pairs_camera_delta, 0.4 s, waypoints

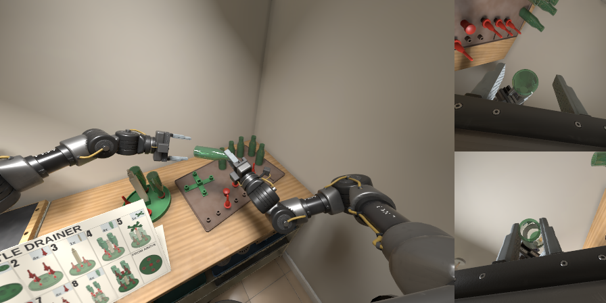R 4 17 611, -54 -62 57, 10 62 78, 30. L -171 -12 648, 85 9 51, 19 -97 -15, 76. Base. Head -9 40. Camera 712, 0 -76 -65

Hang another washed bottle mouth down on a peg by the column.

R: position x=-7 y=+3 z=+3 rotation rx=+1.1 ry=-1.5 rz=+1.7 grip=-30 | L: position x=+5 y=+1 z=+3 rotation rx=+0.0 ry=+1.8 rz=-1.7 | base forward=+0 left=+0 turn_left=+0.0
